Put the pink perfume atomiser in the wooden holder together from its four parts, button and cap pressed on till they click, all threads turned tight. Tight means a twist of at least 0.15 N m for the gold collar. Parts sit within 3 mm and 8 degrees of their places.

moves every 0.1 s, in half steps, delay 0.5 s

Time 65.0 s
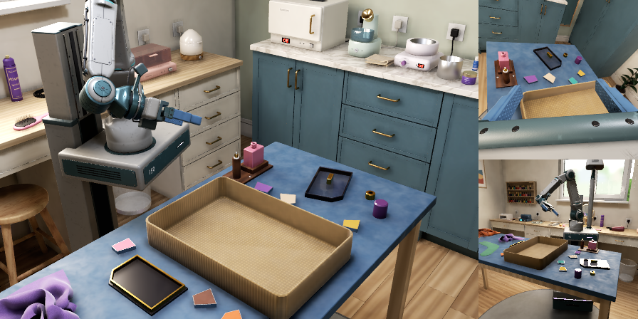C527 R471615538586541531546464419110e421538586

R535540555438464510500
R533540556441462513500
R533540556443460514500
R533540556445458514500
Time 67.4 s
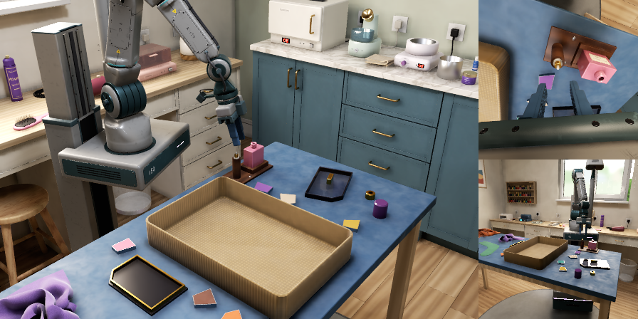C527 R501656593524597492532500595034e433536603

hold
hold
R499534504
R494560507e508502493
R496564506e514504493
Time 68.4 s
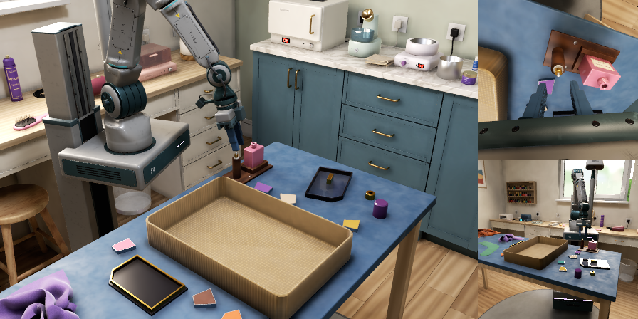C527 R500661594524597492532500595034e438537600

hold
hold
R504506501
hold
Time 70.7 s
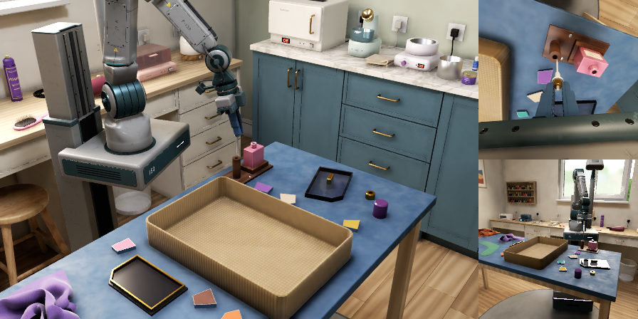C527 R500650595525597492532500595010e428535607

R514504510
hold
hold
R499510503501500496500
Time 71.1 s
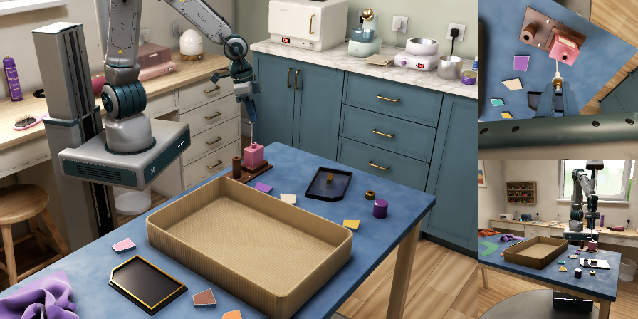C527 R513645608525597496517500599010e433536605

R492518503499500492500
R495530504
R503544501
R506558500
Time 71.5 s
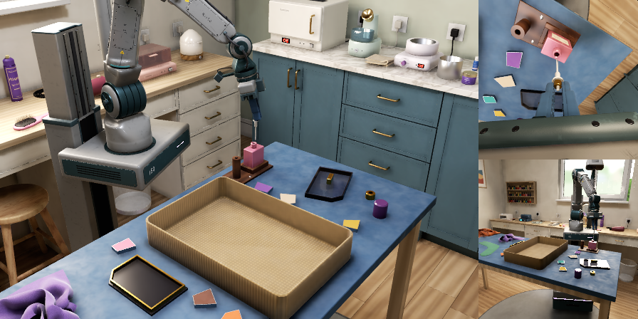C527 R515644610525597496515500599010e436537603

R503562501
R503554501
R503542501
R503536501
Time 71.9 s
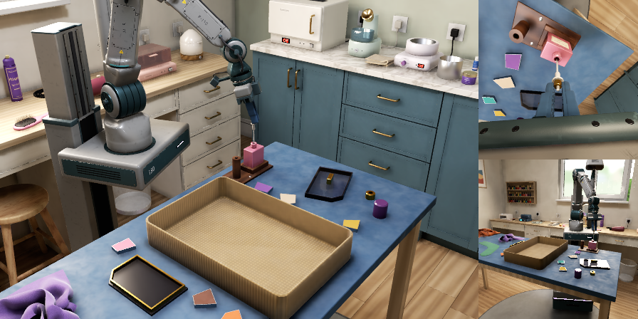C527 R513648611529596496515500599010e435536604

R503532501
R502522499
hold
hold
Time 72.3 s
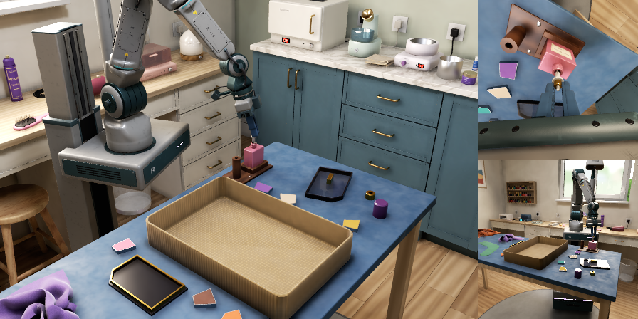C527 R513659611529596496515500599010e443539600

hold
R503508501501500502537
hold
hold
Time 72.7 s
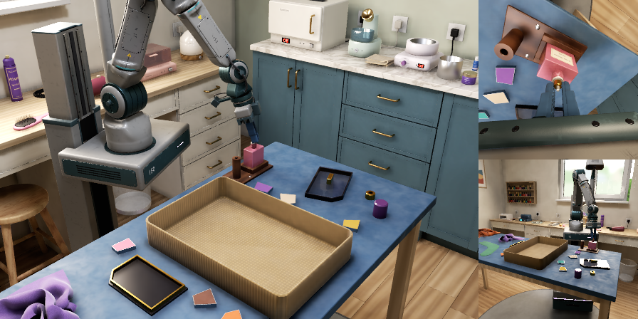C527 R513663611529596496515500599010e448540599

hold
R504484499
R506456498500498500500
R519444493496486499500
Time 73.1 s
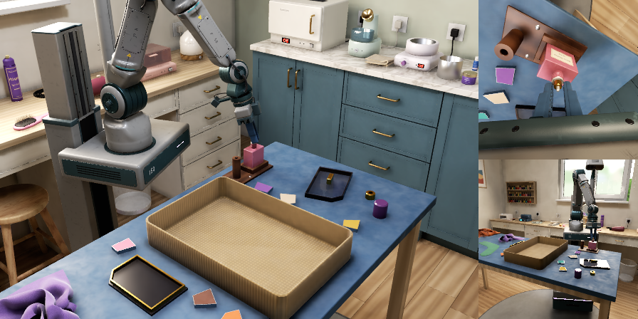C527 R513664611529596496515500599031e448541599

R544452480487464500500
R567474467482448502500e487500483
R575496462479440506500e513512465
R577510459476436504500e524518461
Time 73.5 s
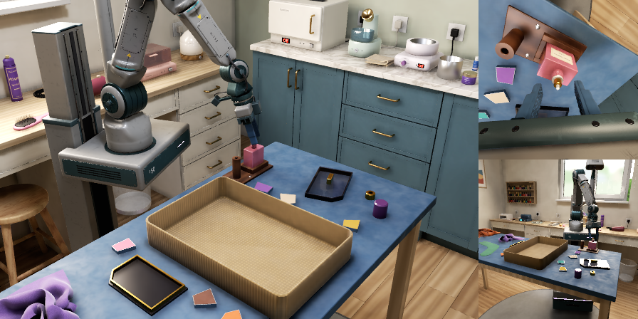C527 R513661611529596496515500599047e447540599

R577514461476434504500
R577514459476436504500
R577514459476436504500
R577514461477436506500
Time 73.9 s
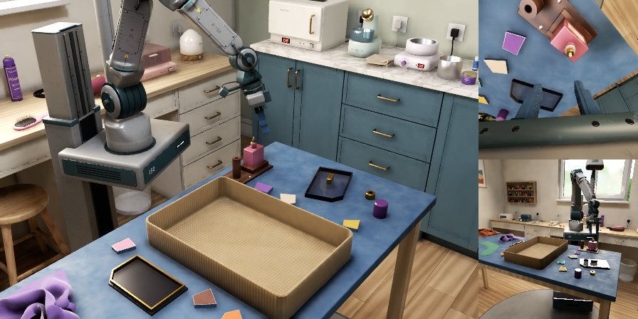C527 R522652606529596494487510599047e444540596

R577514461477436506500
R579514459477436506500
R577514459477436506500
R577514459477436506500
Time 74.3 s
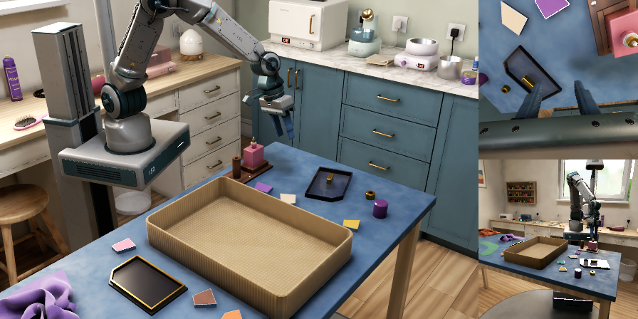C527 R538654597529595491443524579047e456548583

R577514461477434508500
R577514461477434508500e521538475
R577514459477436508500e520538480
R577514459476436509500e523536487
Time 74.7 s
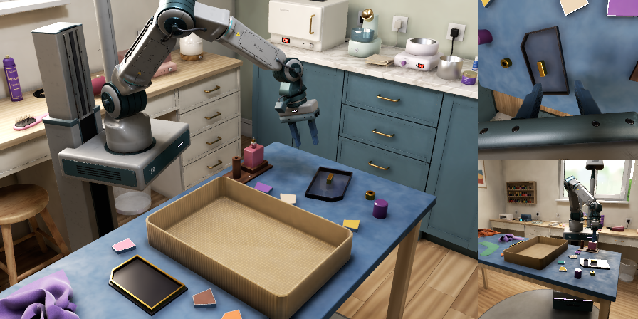C527 R554657589528595489413530540047e467559574

R579512460476436509500
R579514460476436511500
R579516459476436511500
R577530461478438510500
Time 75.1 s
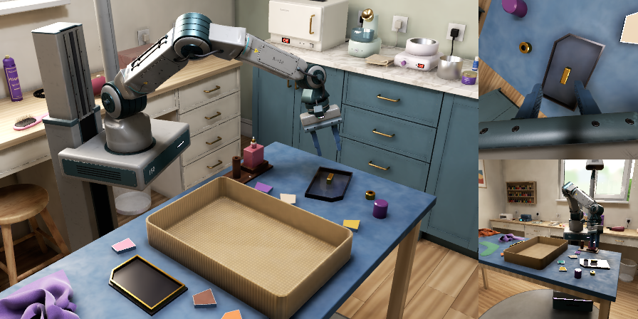C527 R567659582528595487404528496047e477573567

R575548462478440510500
R561560469484454508500
R539562484491474503500
R521546492496490499500
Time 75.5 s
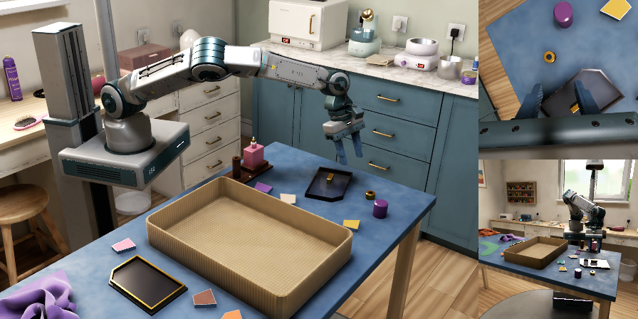C527 R585662573528595484418515444047e487587566

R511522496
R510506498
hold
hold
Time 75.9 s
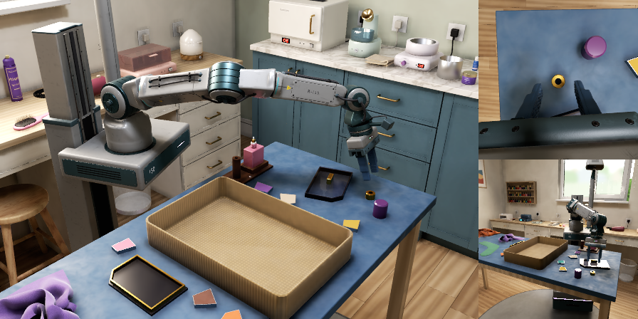C527 R597671566528594482444501417047e497605571

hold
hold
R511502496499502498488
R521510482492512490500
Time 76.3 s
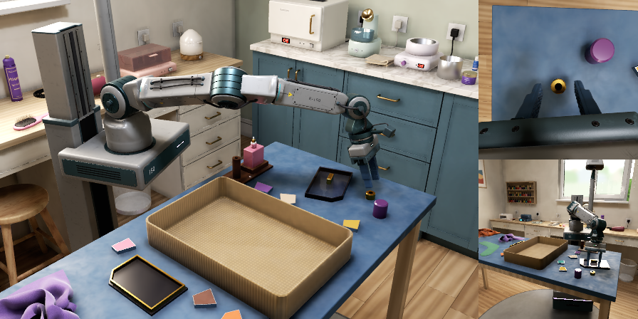C527 R598676566529594481446500416047e499609572

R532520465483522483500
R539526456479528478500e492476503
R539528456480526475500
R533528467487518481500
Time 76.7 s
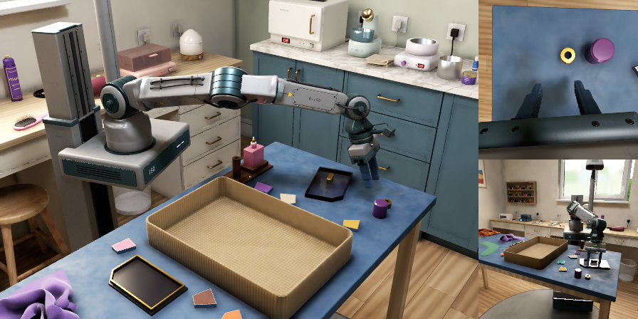C527 R598676566529594481446500416047e499609572

R526524478
R522524485497504497500
R520526491
R517518494
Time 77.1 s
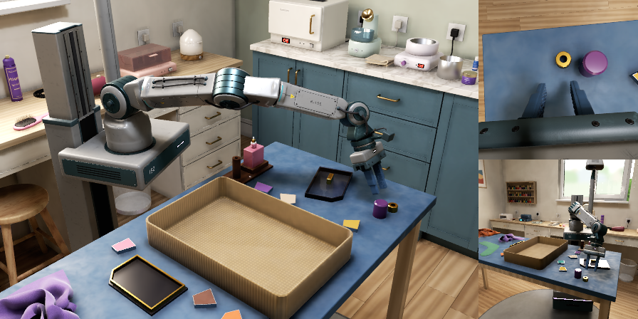C527 R603679559536587466433499426035e500610574

hold
hold
hold
R505502492500500500512
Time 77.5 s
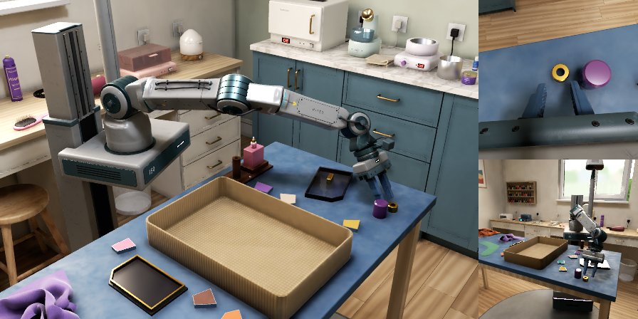C527 R607685555539583459428500431035e502616577

R502502487
R496502484
R497504486
R515504488499496498500
R533502492496494495500
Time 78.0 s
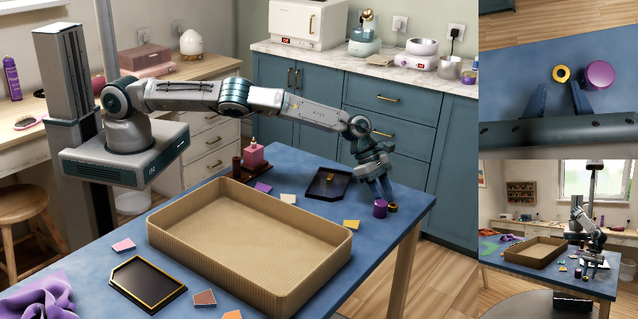C527 R607686554539583459428500431035e503618578

R540502492496494495500
R534502490494494496500
R527500488496494495500
R523502492497496497500
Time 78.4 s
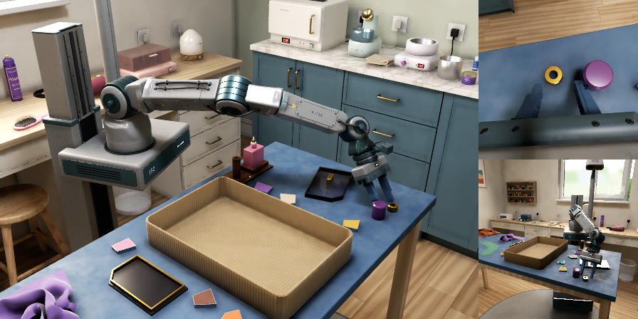C527 R605686552539582459428500431047e502616575

R517502494
hold
hold
hold
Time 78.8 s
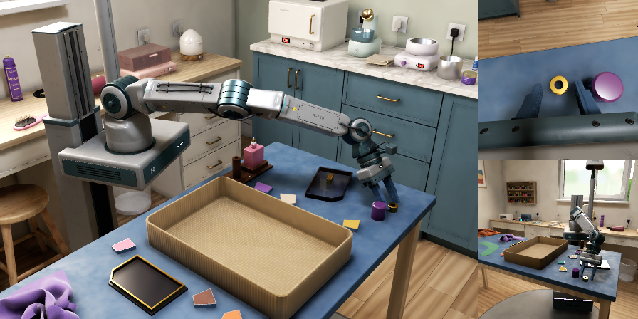C527 R610686550543580458431500428047e503620577

R512502498499500498460
R512502498500500500460
R512502498500500500467
hold
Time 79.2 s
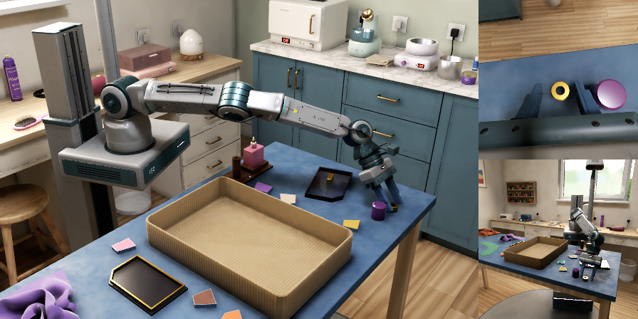C527 R611686549545579458432500427047e503621578

R513486500
R512456498
R501430504
R483420513501502502500e458380466
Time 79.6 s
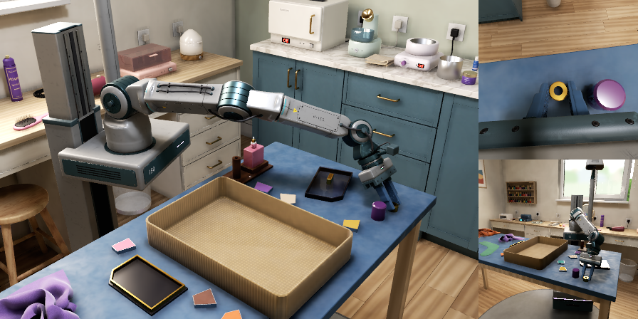C527 R611686549545578458432500427027e503621578

R459430528
R437454544503502501500
R419476553
R414486555501504502500e430370494
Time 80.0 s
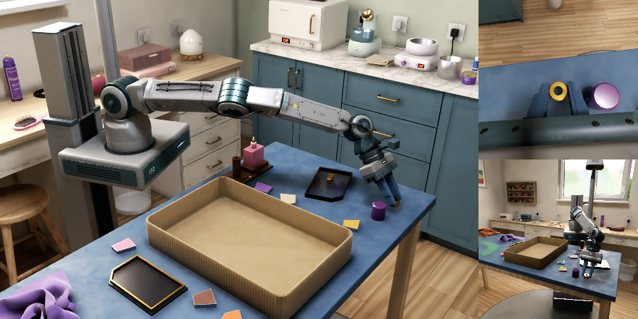C527 R611679549546578458432500427027e503618578

R414488557e431384504
R415488559e434392511
R414488557e432396518
R414488557503502501500e434404524
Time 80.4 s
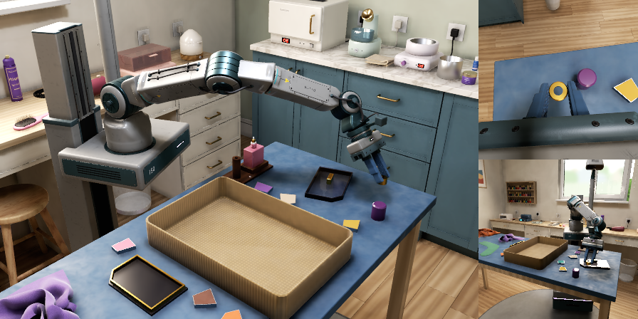C527 R602667555545578457431500428027e496599573

R415488559e434410530
R415486559500502500500e434414535
R415486559500502500500
R415488559
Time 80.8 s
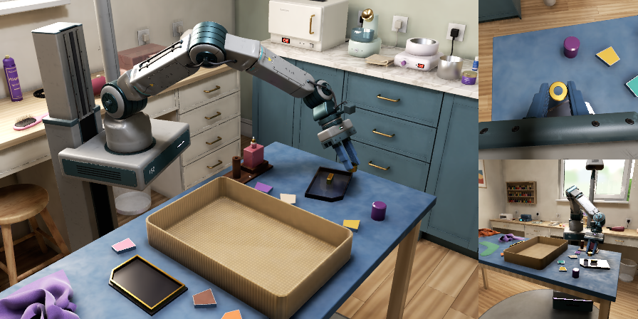C527 R581663569544578456430500429027e486580573

R416486561503502501500
R416486561501504502500
R416486561e429436551
R416488561501502502500e426440553
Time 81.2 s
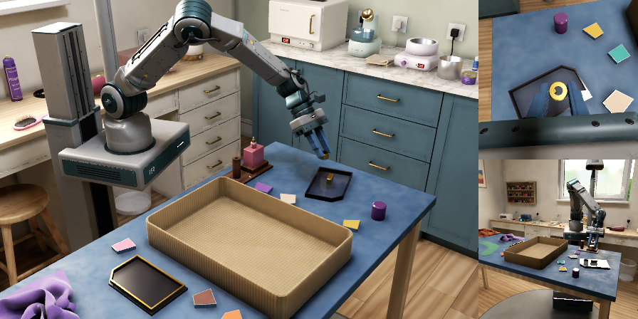C527 R561660581544578456429500429027e476565577

R415488559503502501500e423442558
R414492561e425444562
R415500563e429452562
R416508561501502502500
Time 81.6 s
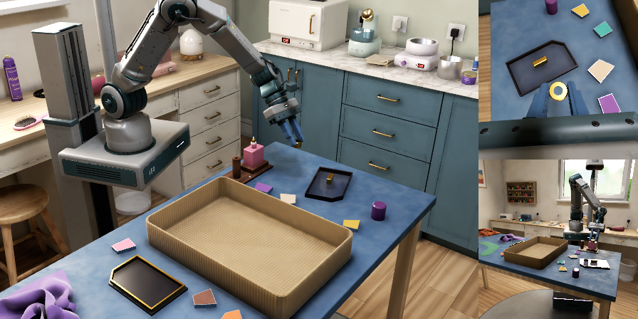C527 R543656593543578455428500431027e467554585

R424514555
R440516545
R463514528
R487508511
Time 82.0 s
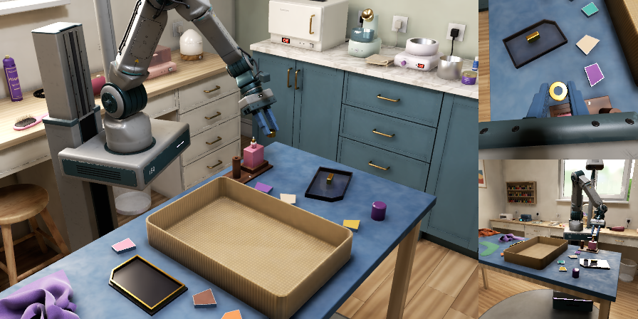C527 R523653605543578455427500431027e457545593

hold
hold
hold
hold
